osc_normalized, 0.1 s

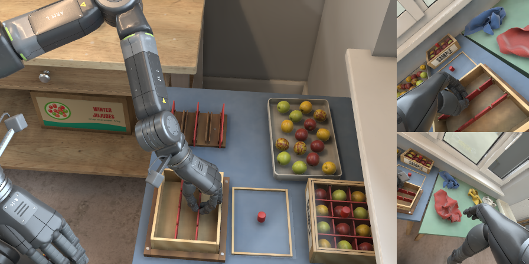R 429 -76 267, 0 0 -100, 100 -9 0, 96, tips 15 -12 123, 21 106 124, 4 106 125, -13 107 122, -28 104 102. L 572 219 37, -5 -11 -99, -98 -18 7, 0, tips 16 -40 124, 21 -55 123, 4 -53 122, -10 -40 66, -21 -39 60. Camera 801 -382 1034, -24 61 -76, 93 36 0

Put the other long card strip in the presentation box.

[0.000, 0.000, 0.000, 0.000, 0.000, 0.000, -1.00, 0.000, 0.000, 0.000, 0.000, 0.000, 0.000, 0.000, 0.000, 0.000, 0.000, 0.000, 0.000, 0.000, 0.000, 0.000, 0.000, 0.000, 0.000, 0.000, 0.000, 0.000, 0.96, 0.006, 0.000, 0.006, 0.000, 0.000, 0.000, 0.000, 0.000, 0.000, 0.000, 0.000, 0.000, 0.000, 0.000, 0.000]
